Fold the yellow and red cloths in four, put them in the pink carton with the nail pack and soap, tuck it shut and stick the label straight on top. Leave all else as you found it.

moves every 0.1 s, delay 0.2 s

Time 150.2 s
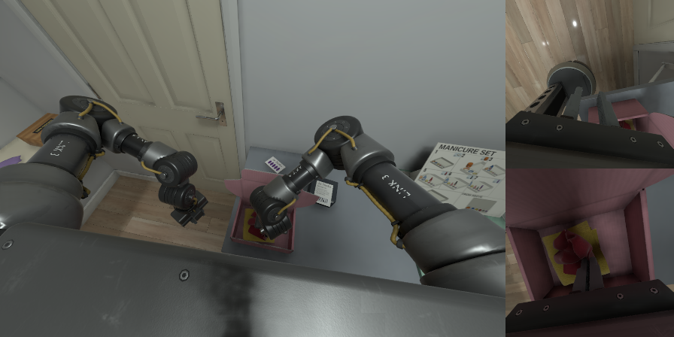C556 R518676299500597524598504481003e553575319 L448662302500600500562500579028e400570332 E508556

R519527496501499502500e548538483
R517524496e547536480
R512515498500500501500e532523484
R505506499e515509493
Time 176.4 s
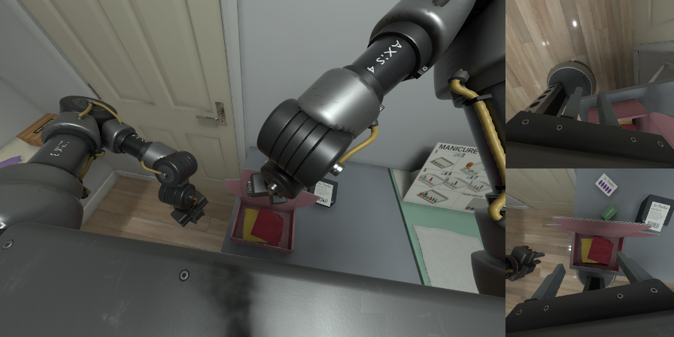C556 R511609304492595529599504513094e559509315 L448662302500600500562500579028e400570332 E508556

R515503554504492500500e540515502
R514509551504492500500e534520503
R512516548504492501500e530528504
R510525543503492501500e527537506
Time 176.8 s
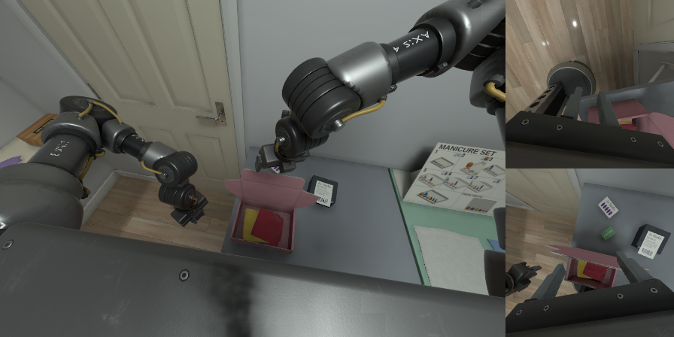C556 R516607325489594531597503524094e578515316 L448662302500600500562500579028e400570332 E508556

R509533539503492501500
R508541536503492501500
R508545533504492502500
R507547532504492502500
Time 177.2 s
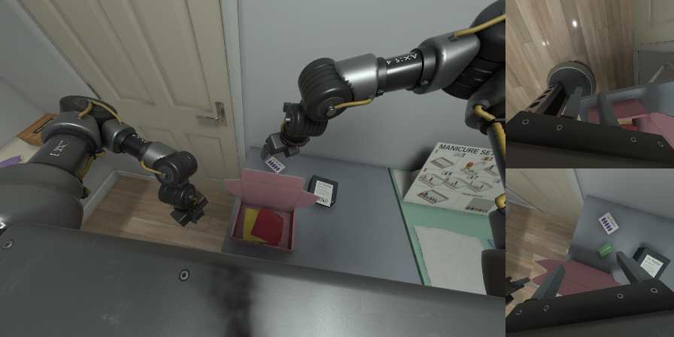C556 R521616346484593534593503536094e588528318 L448662302500600500562500579028e400570332 E508556

R507547531504492502500
R506548531504492501500
R507548532504492501500e500535500
R506547532504492502500
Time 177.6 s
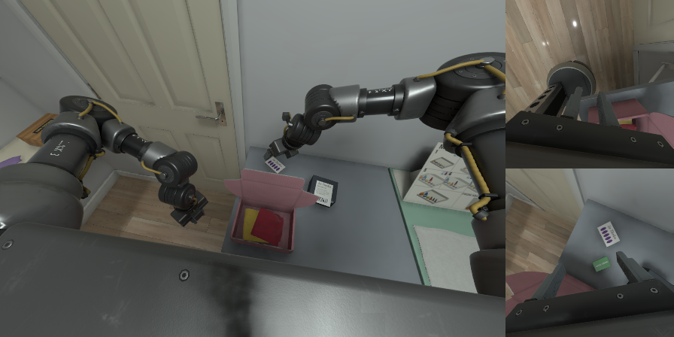C556 R524634359478591535588503547094e593545319 L448662302500600500562500579028e400570332 E508556

R506547532503492502500
R506547531503492502500
R505548531504492502500
R505548530504492502500
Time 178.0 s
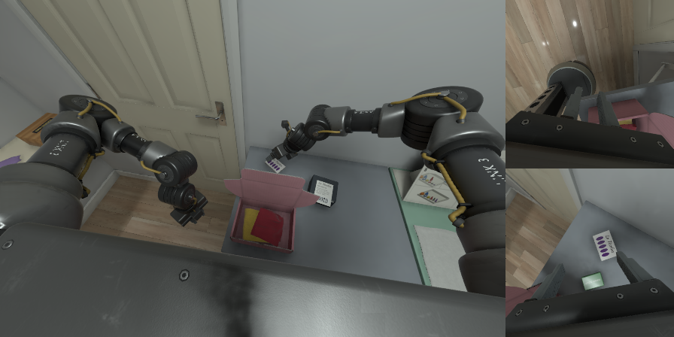C556 R528653372473589536583502556094e592559319 L448661302500600500562500579028e400570332 E508556

R505544529503493501500
R502528518503495501500
R498511507502498501500
hold
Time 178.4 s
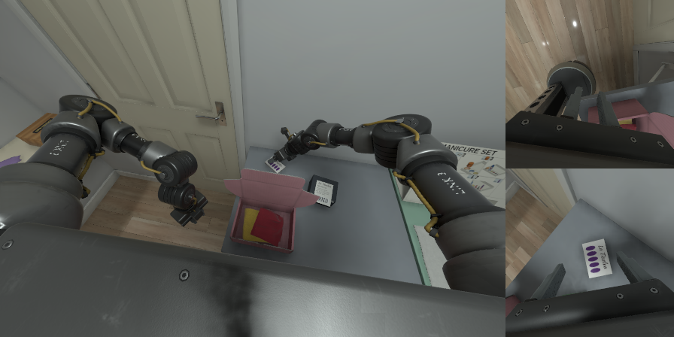C556 R530670383468587537577501564094e584574318 L448661302500600500562500579028e400570332 E508556

hold
hold
hold
hold
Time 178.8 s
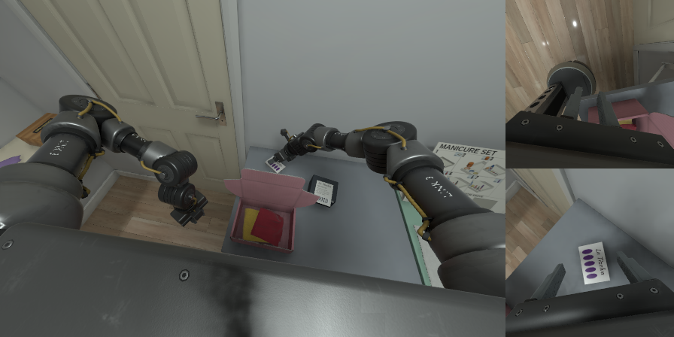C556 R531674386466586537575500566094e582577318 L448661302500600500562500579028e400570332 E508556

R499501501
hold
hold
hold
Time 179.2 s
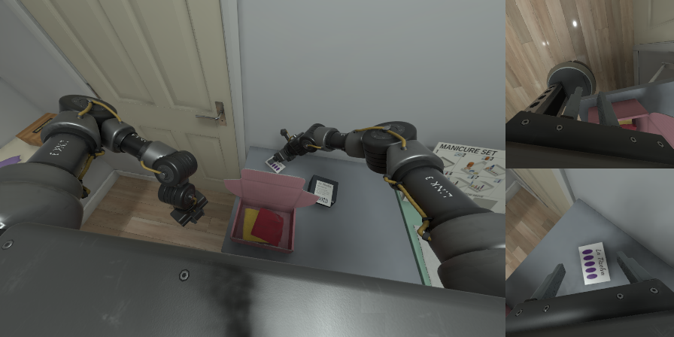C556 R530675386466586537575500566094e582577318 L448661302500600500562500579028e400570332 E508556

R501521500500501499500
R502542500500502499500
R501549498
R500537500
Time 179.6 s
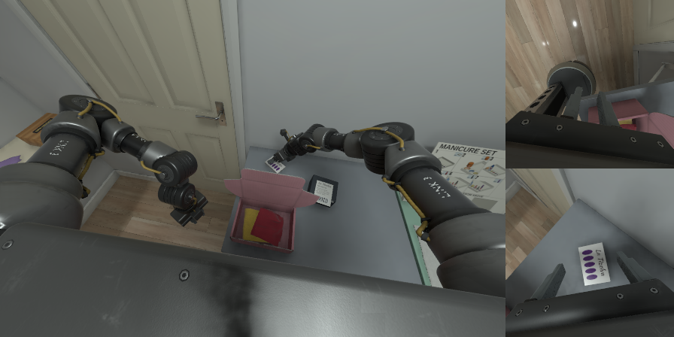C556 R531677387467587538575500566094e580579318 L448661302500600500562500579028e400570332 E508556

R500521500
hold
R500500500
R500500499500500500460
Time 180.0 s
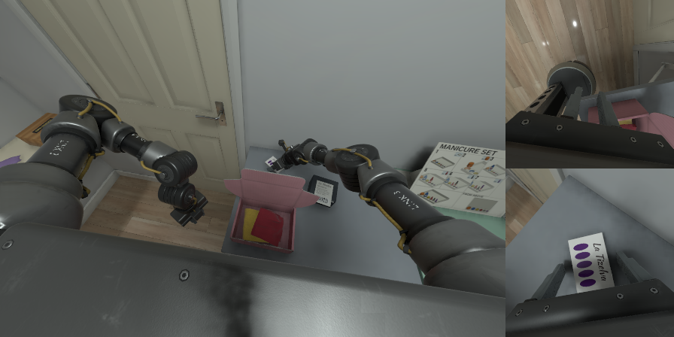C556 R531693386468587537576500565094e570593313 L448661302500600500562500579028e400570332 E508556

R500500500500500500460
R500500501500500500460
R500500500500500500461
hold
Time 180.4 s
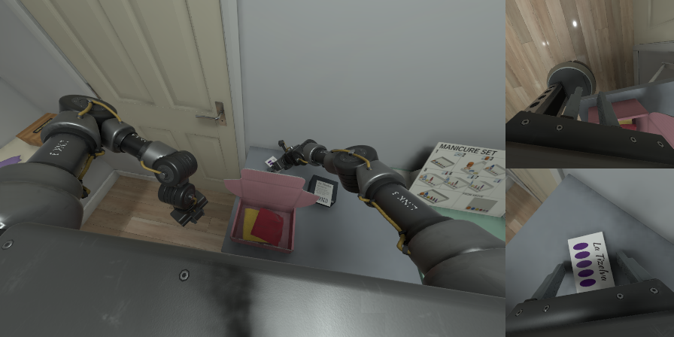C556 R531693386468587538576500565094e569593313 L448661302500600500562500579028e400570332 E508556

hold
R500500500
hold
hold
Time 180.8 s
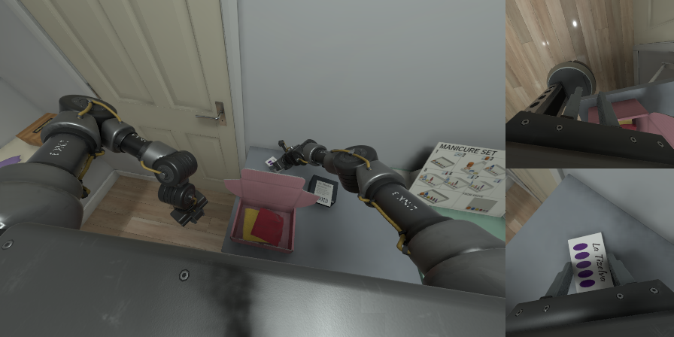C556 R531693387468587538576500565061e570593313 L448661302500600500562500579028e400570332 E508556

R500500500500500500492
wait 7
R501499499
hold
hold
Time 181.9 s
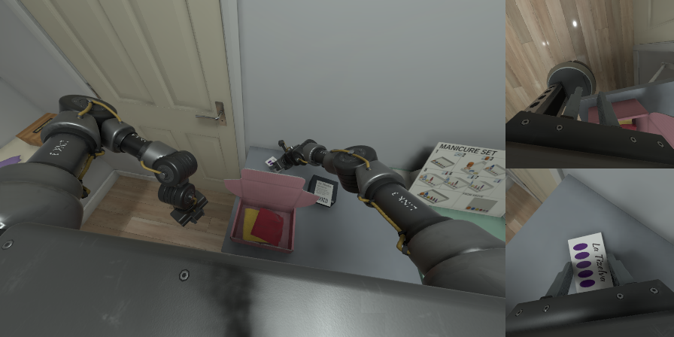C556 R531693387468587538576500565061e569593313 L448661302500600500562500579028e400570332 E508556

hold
R500478500
R500455499
R500441497500501500500
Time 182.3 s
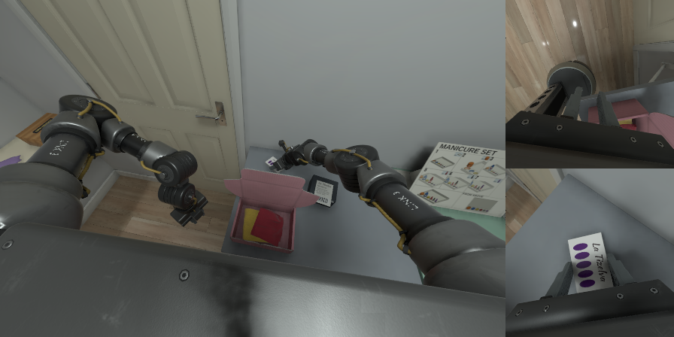C556 R531692386468587538576500565061e570593313 L448661302500600500562500579028e400570332 E508556

R498442491499502500500e531450511
R496445486498504499500
R495445481497507499500
R493448477496508498500
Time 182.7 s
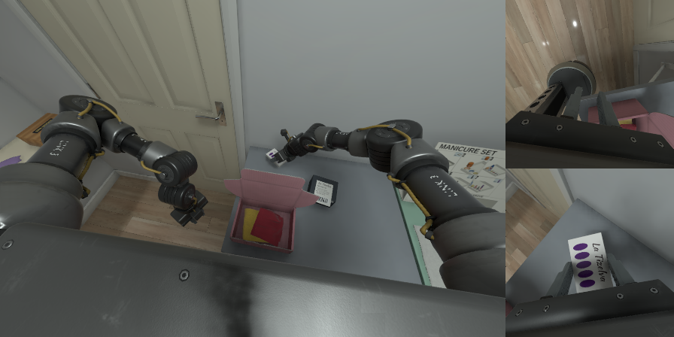C556 R530673385468587538577500564061e584576318 L448662302500600500562500578028e399570332 E508556

R494447476496508498500
R493447475496508498500
R494447474497509498500
R493448474497509498500e498458501
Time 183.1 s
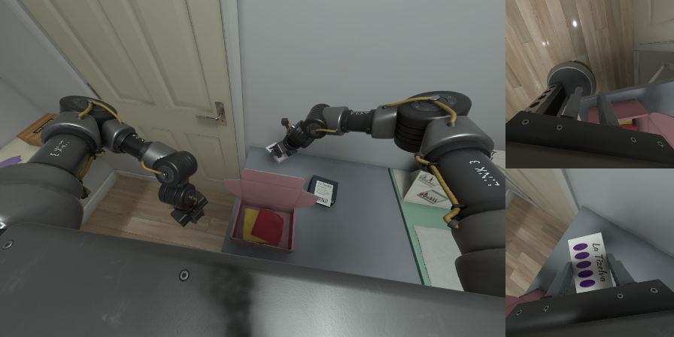C556 R528650375475589538584501555061e591560319 L448662302500600500562500578028e400570332 E508556

R493448475497508498500
R493447475496508498500
R493448474496509498500
R493451472496509498500
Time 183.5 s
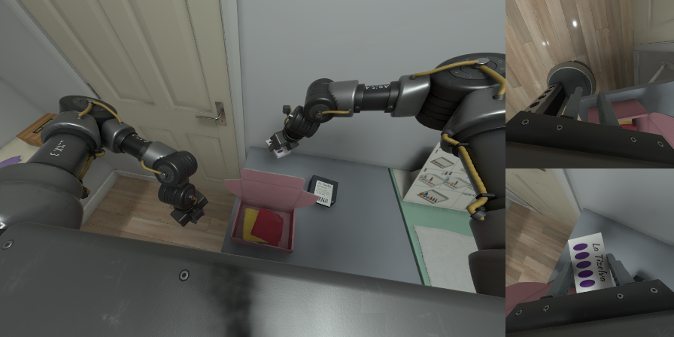C556 R525629365481591537590501544061e592543320 L448662302500600500562500579028e400570332 E508556

R492457469496508498500
R490464465497508498500
R488472460497509498500e480466496
R487481454496509499500e474464494
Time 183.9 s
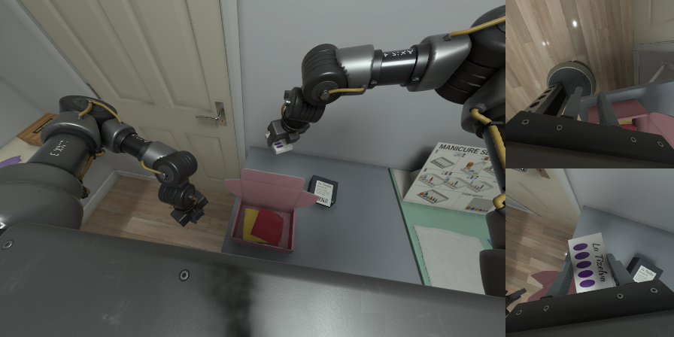C556 R523612356486593535594501535061e588528318 L448662302500600500562500579028e400570332 E508556

R486489450496509499500e470467494
R484495446496509499500e466474495
R483498444496509499500e459472492
R483499443496509499500e455473490
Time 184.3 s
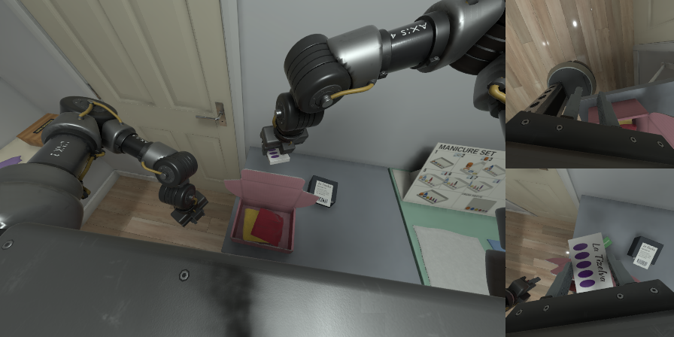C556 R517604336492594532598501522061e579515316 L448662302500600500562500578028e400570332 E508556

R484501444496508499500e454480490
R484505447496508499500
R485511453496509499500
R488520463496509500500
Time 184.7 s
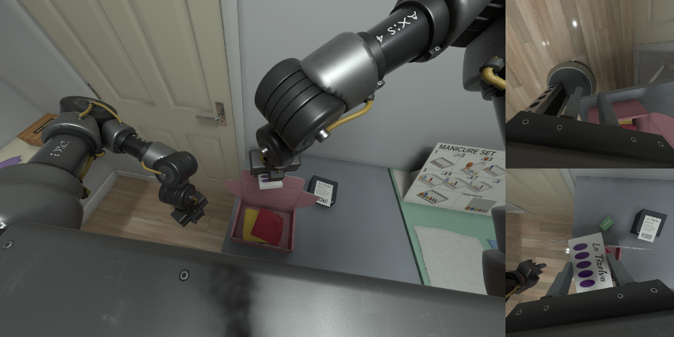C556 R510604314497596529599501510061e563506313 L448662302500600500562500579028e400570332 E508556

R490529473496509500500
R494539485496508500500
R496546493496508500500
R497553499497508501500
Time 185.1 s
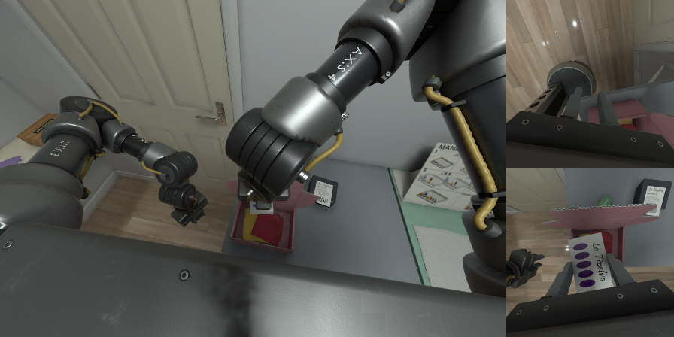C556 R505613300501597524600500497061e546509313 L448662302500600500562500579028e400570332 E508556

R498555502497509501500
R498555503497509500500
R498554503498508500500
R497556504501504500500e498564506
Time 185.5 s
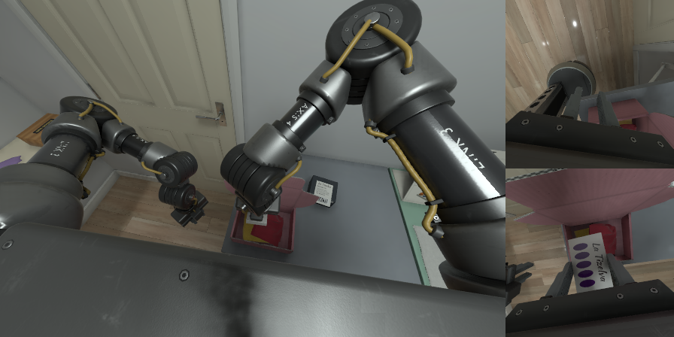C556 R504634299503598519599500485061e540528318 L448662302500600500562500579028e400570332 E508556

R497559505504501500500e496567500
R497559505506500499500e494565496
R497554506507500499500e495561491
R497547504508500499500e497557489
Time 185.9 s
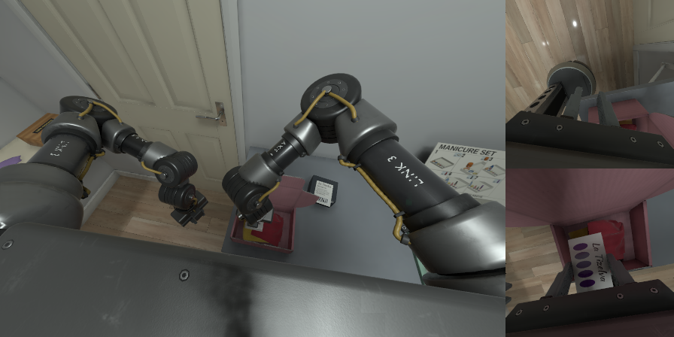C556 R503657301505598520598500480061e538552320 L448662302500600500562500579028e400570332 E508556

R499539504509500499500e494546487
R499535503509500499500e495543485
R499532503509500499500e496539485
R500520502506499499500
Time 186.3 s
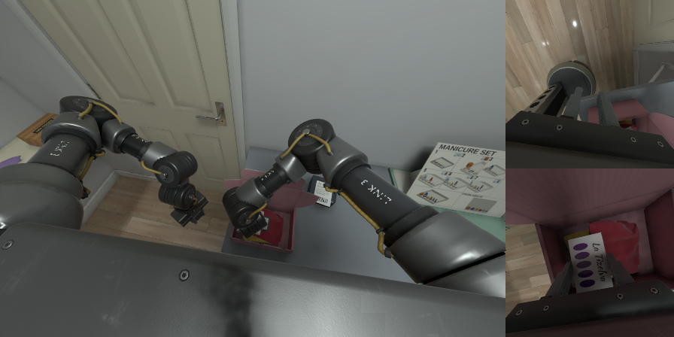C556 R502676303506595530598500480061e536574316 L448662302500600500562500579028e400570332 E508556

hold
hold
hold
R500501500
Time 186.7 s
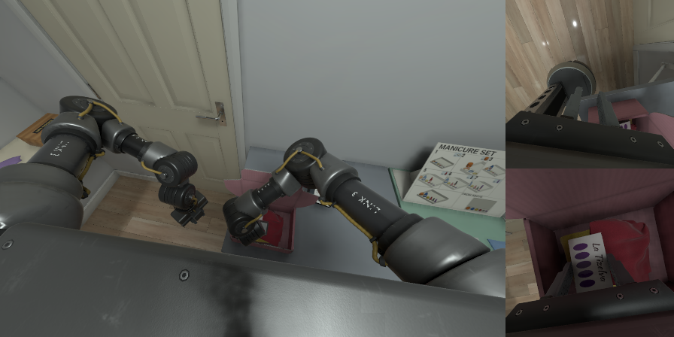C556 R502683304507593537598500481061e535585311 L448662302500600500562500579028e400570332 E508556

R500504500e504507498
R500506500e506511497
R500506500e507512497
R501505500e506510497
R501506499
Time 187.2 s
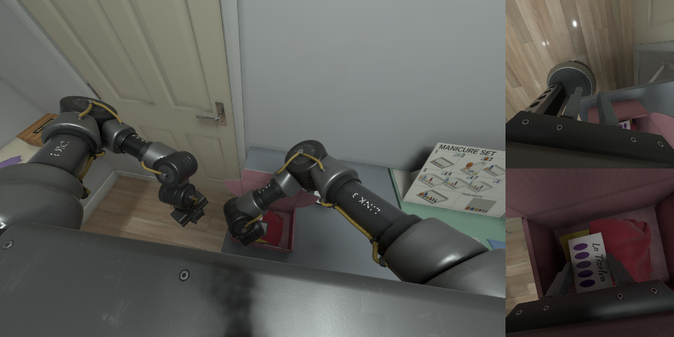C556 R502684304507593536598500480061e536587311 L448662302500600500562500578028e400570332 E508556

R500506500
R500506500
R500506499
R500500500
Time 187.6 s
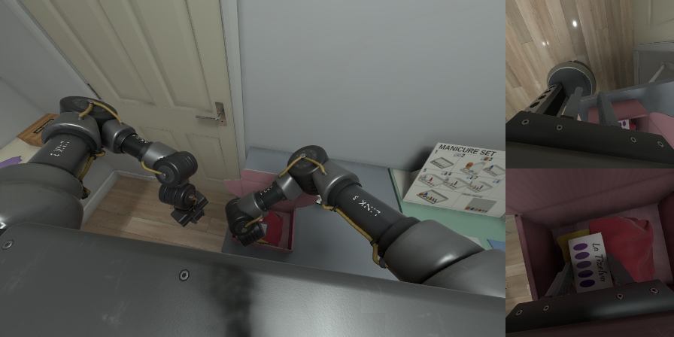C556 R502687304507593537598500480061e538590310 L448662302500600500562500578028e400570332 E508556

hold
R501498500
hold
hold
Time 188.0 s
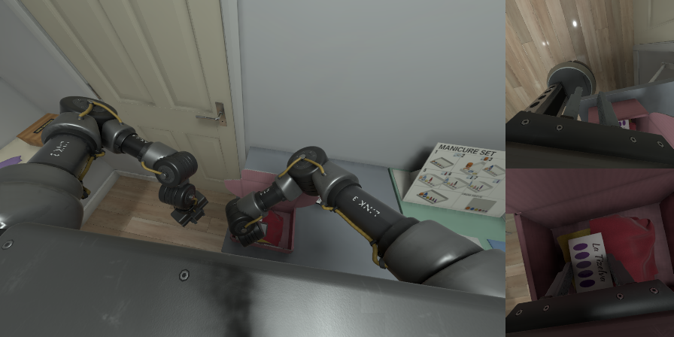C556 R502687304507593537598500481061e538591310 L448662302500600500562500579028e400570332 E508556

R500500500
R500500500500500500516
hold
hold
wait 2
